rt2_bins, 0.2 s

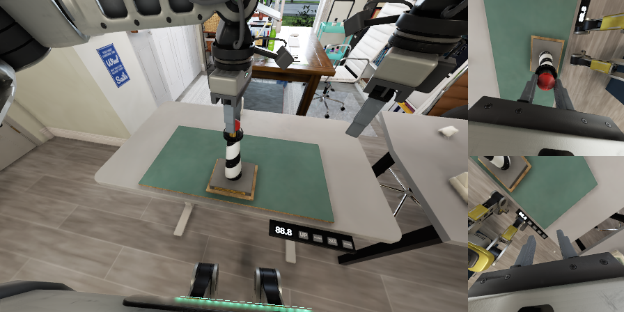R 371 -211 291, 1 0 -100, 80 -61 0, 43. L 413 27 250, 0 0 -100, -97 23 0, 33. Base. Head 4 49. Camera 118 5 470, 65 4 -75, 7 -100 0

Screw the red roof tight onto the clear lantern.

0 128 128 128 128 128 128 156 128 129 128 128 128 44 197 128 128 128 128 128
